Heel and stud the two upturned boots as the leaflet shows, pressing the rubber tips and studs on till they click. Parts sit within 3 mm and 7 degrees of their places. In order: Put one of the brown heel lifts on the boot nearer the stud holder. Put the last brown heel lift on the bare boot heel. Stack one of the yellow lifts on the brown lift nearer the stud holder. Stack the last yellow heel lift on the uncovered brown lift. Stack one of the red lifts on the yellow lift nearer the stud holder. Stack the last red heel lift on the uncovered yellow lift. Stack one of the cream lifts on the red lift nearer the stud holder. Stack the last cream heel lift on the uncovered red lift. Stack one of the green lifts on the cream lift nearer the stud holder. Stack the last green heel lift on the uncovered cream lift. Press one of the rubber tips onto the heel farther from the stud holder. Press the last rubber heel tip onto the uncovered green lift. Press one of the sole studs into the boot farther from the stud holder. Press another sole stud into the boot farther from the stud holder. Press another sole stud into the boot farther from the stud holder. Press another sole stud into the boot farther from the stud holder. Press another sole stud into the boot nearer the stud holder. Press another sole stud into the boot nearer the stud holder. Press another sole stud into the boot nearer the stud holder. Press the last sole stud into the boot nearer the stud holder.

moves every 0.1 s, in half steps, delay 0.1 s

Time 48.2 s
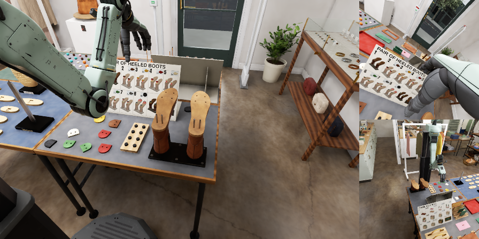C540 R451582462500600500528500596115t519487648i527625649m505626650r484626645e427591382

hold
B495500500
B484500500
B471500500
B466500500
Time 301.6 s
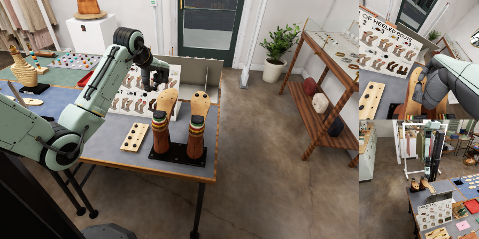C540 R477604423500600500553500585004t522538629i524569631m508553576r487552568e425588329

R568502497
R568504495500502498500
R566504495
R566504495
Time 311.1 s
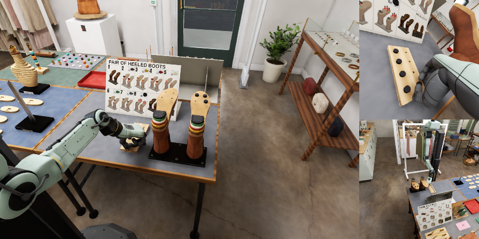C540 R448672405500600500584500554005t522538629i524573631m507552590r487549580e408595303

Ri500495500
Ri500495500
Ri501495500
Rt500502499i500498498
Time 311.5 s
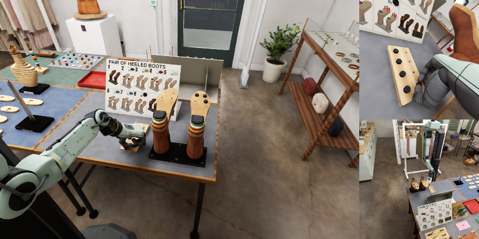C540 R448672405500600500584500554005t522536629i524568631m507552590r487549580e408595303

Rt501505498i501496497m500501498r500500498
Rt501508497i501494495m501500496r500500496
Ri502492496
Rm500500496r500500496
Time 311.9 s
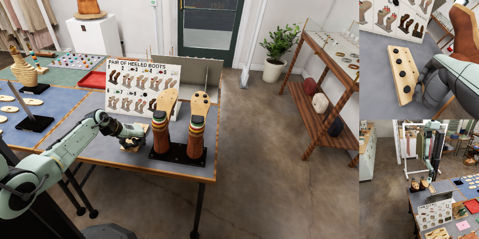C540 R448672405500600500584500554004t522537629i525568631m508553588r487549578e408595303

Rm500500496r500500497
Rm500500496r500500497
Rm500500496r500501497
hold
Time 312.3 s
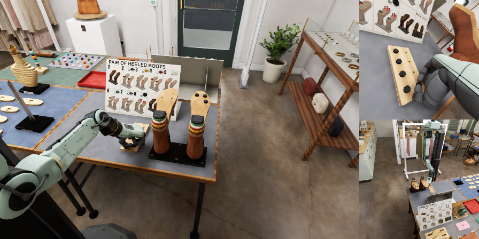C540 R448672405500600500584500554004t522537629i525567631m508552582r487549573e408595303

R500500500m500500496r500501497
R500496500
R500492500t501508496m500501497r500501497
R500488500
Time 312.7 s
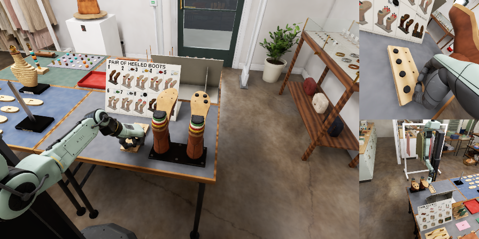C540 R448672405500600500584500554004t522537629i525567631m508552578r487550570e408595303

R500484500
R500478500
R496468501
R488456502
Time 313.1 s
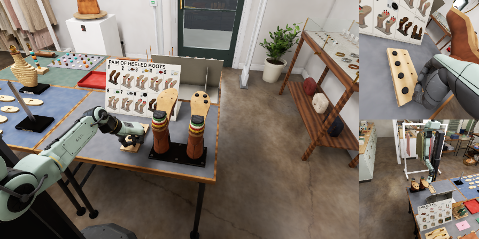C540 R448668405500600501584500554004t522537629i525567632m508553576r487551568e408595302

R476450505
R467450508498502500500
R463450511498504500500
R466448515
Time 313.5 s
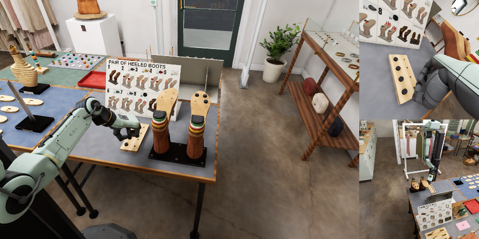C540 R443658406500600500585500553004t522537629i525567632m508553576r487551568e407595301

R476444515500502502500
R490440515500504502500
R502440516
R512440515498502500500
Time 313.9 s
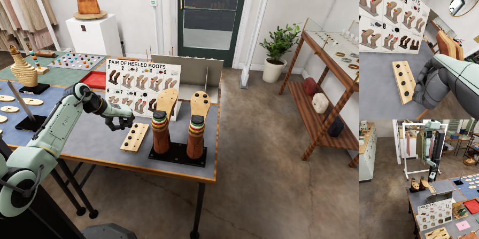C540 R438645409500600501586500551004t522537629i525567632m508553576r487551568e407595304

R520440513
R524442513
R528442512500502500500
R530444510
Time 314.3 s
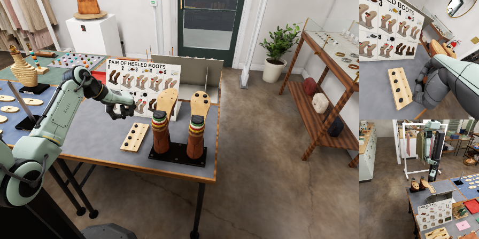C540 R442632412500600500586500550004t522537629i525567632m508553576r487551568e408594309

R534446512500502500500
R534446512
R536446511498502500500
R536448511498502500500
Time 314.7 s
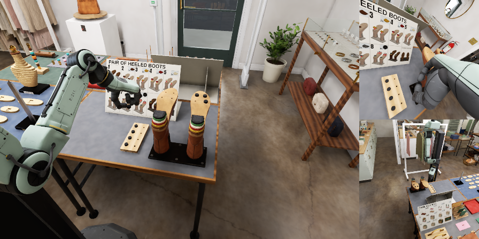C540 R449620415500600501587500549004t522537629i525567632m508553576r487551568e410593316

R540452513500504500500
R546456512
R552464511500502498500
R558472510500502498500
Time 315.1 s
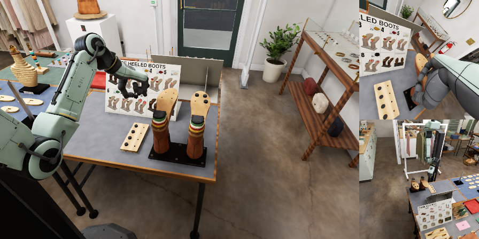C540 R458609417499600500588501547004t522537629i525567632m508553576r487551568e414591325

R560482508500504500500
R561490506
R563496504500502498500
R565500503
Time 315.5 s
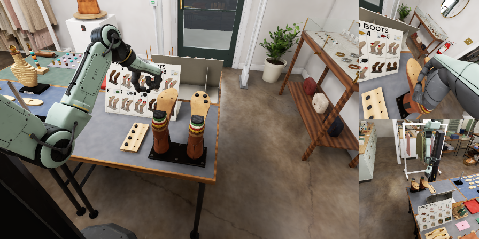C540 R471605419499600500589501545004t522537629i525567632m508553576r487551568e420588331

R565504503500502498500
R565504503
R563504504502502500500
R563504504502502500500
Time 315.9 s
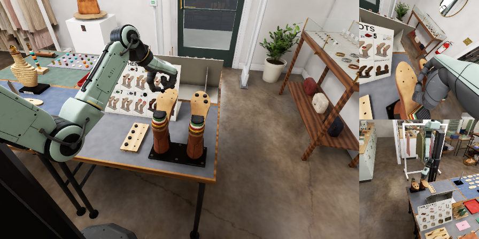C540 R486605420500600499590501544004t522537629i525567632m508553576r487551568e426586334

R563504502
R565504502500502498500
R565504502
R563504504502502498500
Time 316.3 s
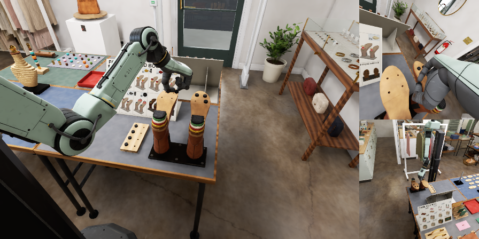C540 R500607421499600499590501543004t522537629i525567632m508553576r487551568e432583337

R561508504502504500500
R561512504
R551520503
R533528502i500493496m500501499r500501499
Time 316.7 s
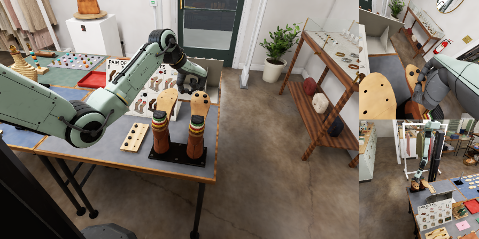C540 R514609422499600500591501541004t522537629i525567632m508553576r487551568e440579340

R514524500
R504510499
hold
R498500500
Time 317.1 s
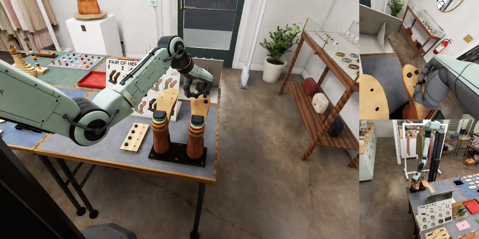C540 R519613422499600500591501542005t522537629i524568632m508554575r487552567e442578341

hold
hold
hold
R496506503498500502500
R495512505497500504500
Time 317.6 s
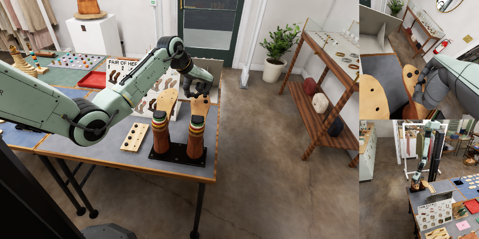C540 R518613422500600500591500541005t522537629i524568632m508554575r487552567e441578341

R497512504497500504500
R500510502
R502508500
R502504498
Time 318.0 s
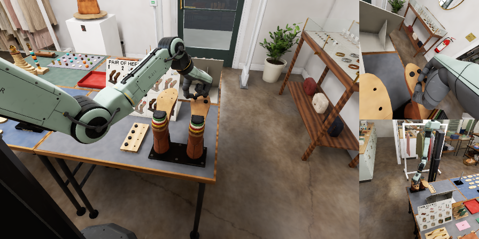C540 R518616423497600498591504541005t522537629i524568632m508554575r487552567e442577342

R502502498
R502504498
hold
R500504500
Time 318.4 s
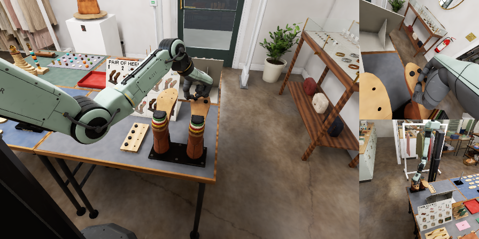C540 R518617423497600498591504541005t522537629i524568632m508554575r487552567e442577342

R500504500
R498504500
hold
R500500500
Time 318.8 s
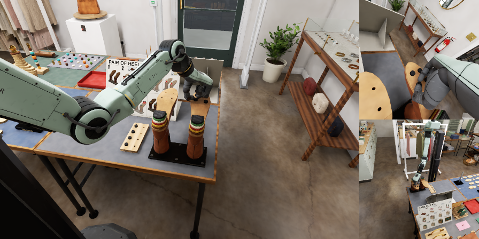C540 R518617423497600498591504541005t522537629i524568632m508554575r487552567e442577341

hold
hold
R500504500
R500506500
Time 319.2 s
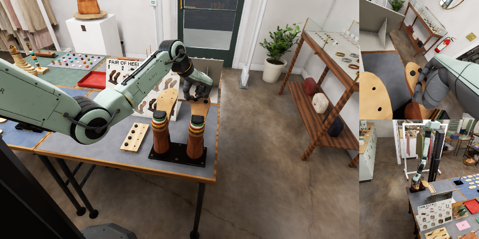C540 R518618423497600498591504541005t522537629i524568632m508554575r487552567e442577341

R500508498
R500508500
hold
R500506500
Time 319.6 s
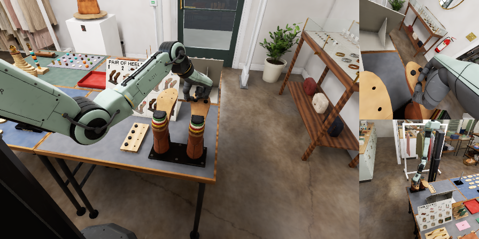C540 R518619423497600498591503541005t522537629i524568631m508554575r487552567e442578341

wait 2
R500504500t500504498i501497499
R500502500t500500501i500499500
R500498500t500499500i500501500
R500492500
R500480500t500498500i500502500
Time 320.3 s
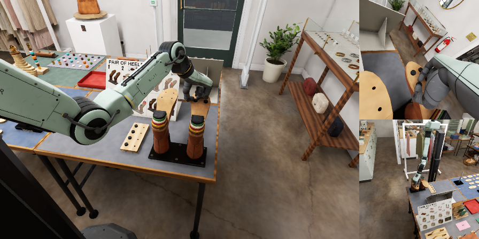C540 R518619423497600498591504541005t522537629i524568632m508554575r487552567e442578341

R496470501t500496500i499507500m500499506r500498505
R482460502i499508499m500499507r500498506
R463454507t500499499m500500507r500499506
R431466515t500501500m500500507r500499507
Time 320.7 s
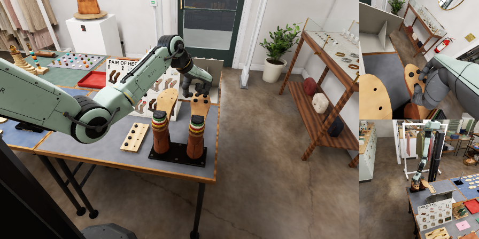C540 R517612423497600498591503541012t522533629i524574631m508553580r487550571e442577342

R404482521t500503500m500499506r500499506
R392488522500498498500m500499505r500499505
R390488523502498498500
R390490523
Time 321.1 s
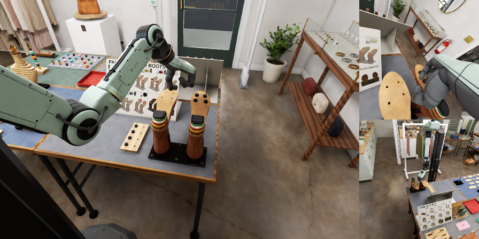C540 R498607427498600499591502542010t522535629i523577631m508552588r487549578e433580342

R392492524500500498500
R392500524500498498500
R392514524
R402536521500498502500
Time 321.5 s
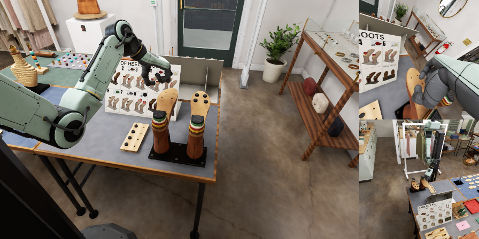C540 R474605432501600500591499543010t522536629i523577631m508552589r487549579e422583341

R414558519m500500501
R435580515500498502500
R453596512
R469606508
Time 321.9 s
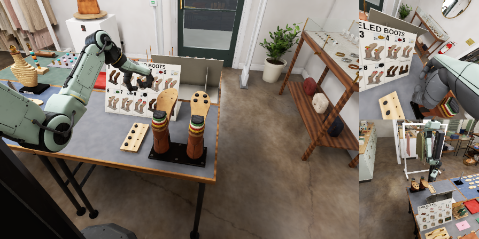C540 R456617436500600500590500543010t522536629i523577631m508552590r487549579e415585339

R477606507502498500500
R476608505502498500500
R474606505
R475602507502498500500
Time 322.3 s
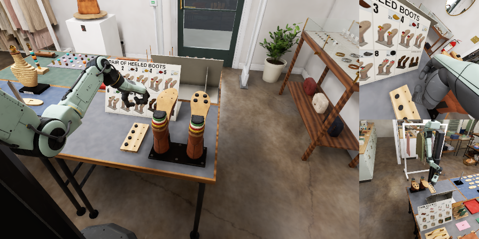C540 R449641438500600500590500544010t522536629i523577631m508552590r487549579e412587336

R477592507
R484568504
R494542503
R500520500
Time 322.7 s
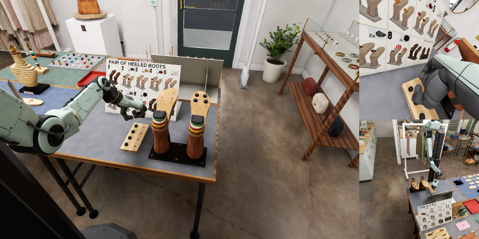C540 R444660439501600500589500545010t522536629i523577631m508552590r487549579e411586338

R500508500
R500504500
hold
hold
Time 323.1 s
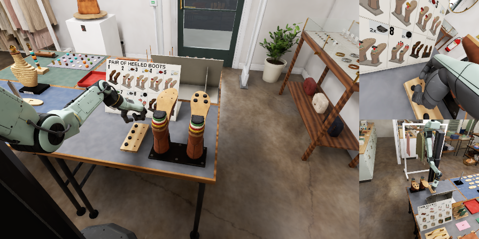C540 R444663439500600500589499545010t522536629i523577631m508552590r487549579e411586339

hold
R500516498
R500534498498498502500
R500538500
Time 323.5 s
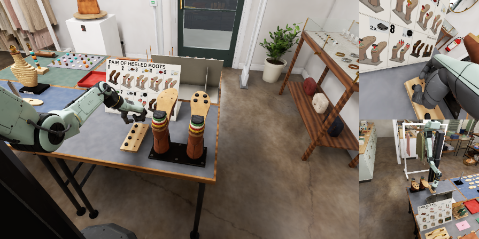C540 R444666439500600500589500545010t522536629i523577631m508552590r487549579e411586339

R500530502500500500500
R500520498
R500510498
hold
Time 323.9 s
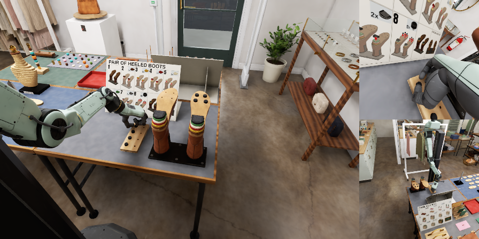C540 R444672439500600499589501546010t522536629i523577631m508552590r487549579e411584341

hold
Rt500501500i500498500
Rt500504500i501495500
hold
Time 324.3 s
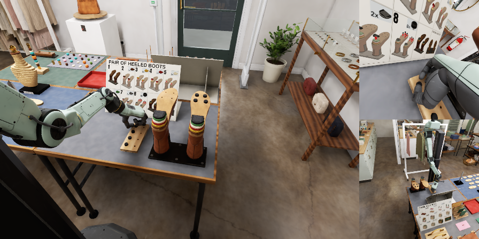C540 R444672439500600500589500546009t522537629i523576631m508552590r487549579e411584342

Ri501495500
Rt500498500i500495500
Ri500495500
Ri501495500
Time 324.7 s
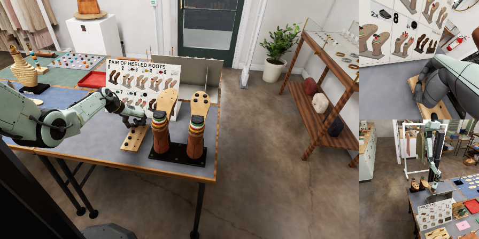C540 R444672439500600500589500546004t522538629i524570631m508552590r487549579e411584342

Ri501495500
Rt500502499i500499499
Rt500506498i500497498m500500498r500500499
Rt501509497i501495496m500499496r500500496
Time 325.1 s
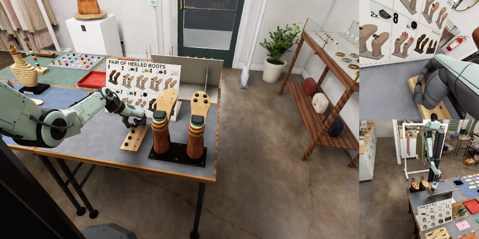C540 R444672439500600500589500546004t522536629i525567631m508552590r487549579e411584342

Rt501509496i502493495
Rt501510496i502491495m500500496r500500496
Ri501491496m500500496r500500497
Rm500500496r500500497
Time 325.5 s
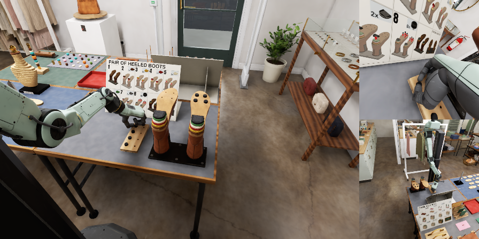C540 R444672439500600500589500546004t522537629i525568631m508552585r487549575e411584342

Rm500500496r500501497
hold
Rm500500496r500501497
R500498500
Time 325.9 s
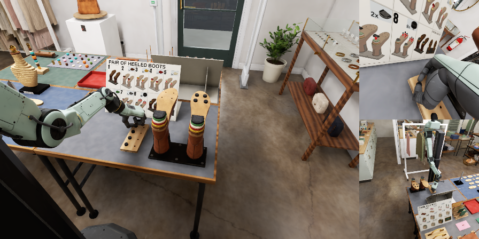C540 R444672439500600500589500546004t522537629i524568632m508552580r487550571e411584342

R500494500i502491495m500501497r500501497
R500490500
R500486500
R500482500m500501499r499501499
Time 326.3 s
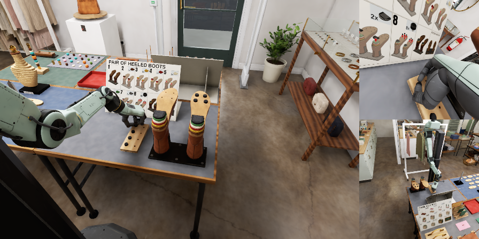C540 R444670439500600500589500546004t522537629i525568632m508553577r487551568e411585341

R500474500
R502460500
R504448499
R508440501
